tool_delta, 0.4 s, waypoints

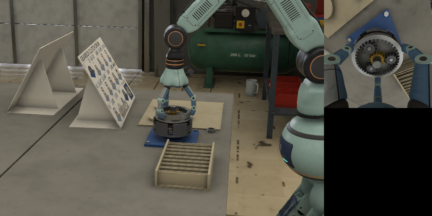R 45 543 1754, -1 100 0, 36 0 -93, 114, tips 0 -67 148, 55 31 147, -56 31 147. Base. Camera 644, 0 29 96, 100 -1 0

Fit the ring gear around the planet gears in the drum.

R500500505500500500502t500498500i502501500m498501500 B500500500
